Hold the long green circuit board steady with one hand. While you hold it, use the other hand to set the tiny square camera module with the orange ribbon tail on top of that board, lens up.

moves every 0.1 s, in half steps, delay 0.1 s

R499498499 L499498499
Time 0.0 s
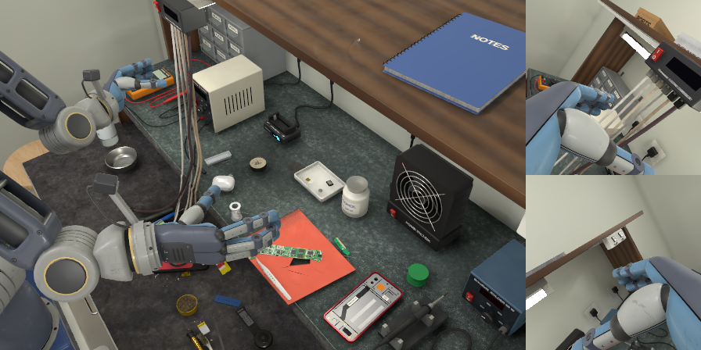C544 R484618358564511576577490437080t513490603i518589604m503590605r489590602e374568358 L436633462589505544545489411081t513510603i518411604m503411605r489410602e354569414

Rm500499500
Ri498500500m500484499r500491501
R496498499i496500500m500463488r500464495
Ri496500500m501452468r502446473
Ri497500500m502463463r502456456 L496498499
Rm502483472r502479460
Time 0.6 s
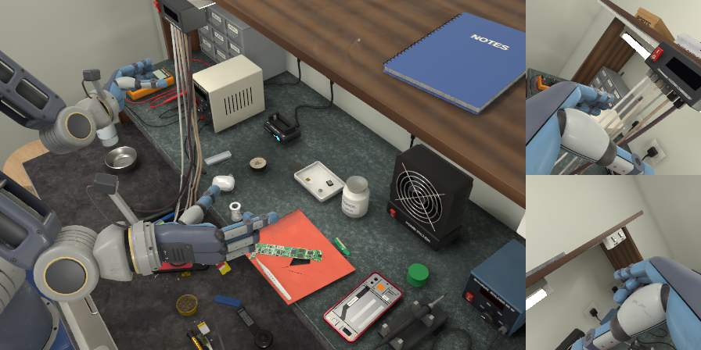C544 R484618358564511576577490437062t513490603i514589604m504541578r491537579e374568358 L436633462590505544545489411081t513510603i518411604m503411605r489410602e354569414

hold
Rm500499494
Rm500500496r500500497
Lt506497501i500497499m500499500
Lt531478501i501492497m500492499r500497499
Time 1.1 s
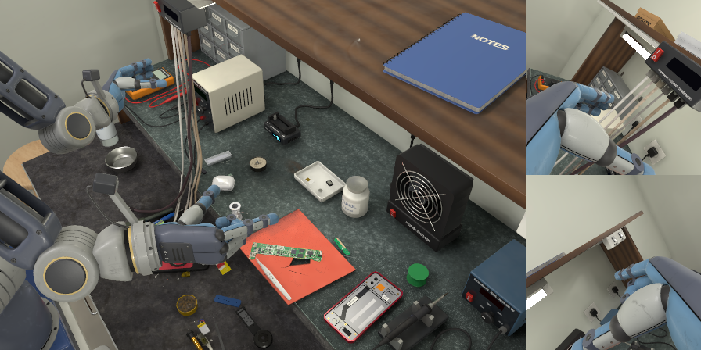C544 R484618358564511576577490437061t513489603i513589604m505536563r491534556e374568358 L436633462590505544545489411081t514510604i518411604m503410605r489410602e354569414

Lt549452489i503479488m500481496r499489496
Lt543430472i504473481m500470487r497477487
Lt511424460i504477481m500471483r496474483
Lt490445468i502486486m500484489
Lt483470482i501497497m500492493r499492493
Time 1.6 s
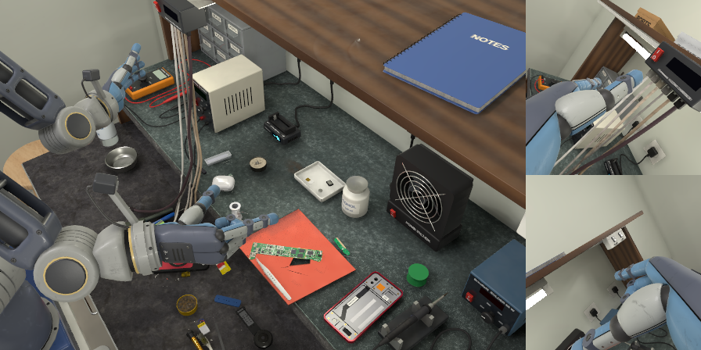C544 R484618358564511576577490437061t513489603i513589604m505537563r491534556e374568358 L436633462590505544545489411033t561425569i522383585m503376590r486383586e354569414

Lt488490496i499501501r499497497
Lt494504505i494521516m500516510r500508507
Lt492518510i492549523m500561514r502542517
Lt485530509i494567517m501585486r505576500
Lt475538500i497554506m502568463r506574467
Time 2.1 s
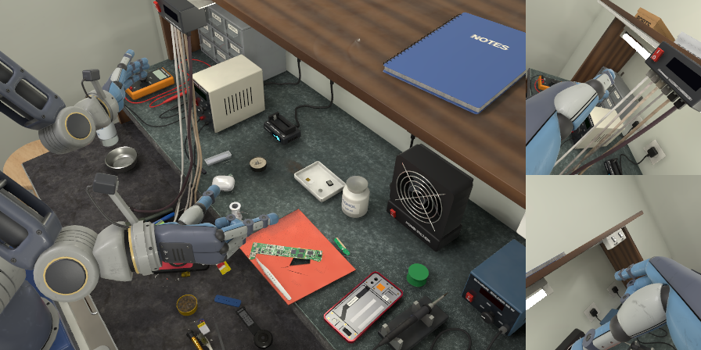C544 R484618358564511576577490437061t513489603i513589604m505537563r491534556e374568358 L436633462590505544545489411000t542430574i514425607m503432602r488422601e354569414

Lt477531495i500531498m502532461r504544455
hold
Lt493509497i500505499m500501494
Rt500501500i500499500 Lt496505498i500501500
R502504510497498500500t500508501i499491500 L501500501503502500500i500501500m500500499
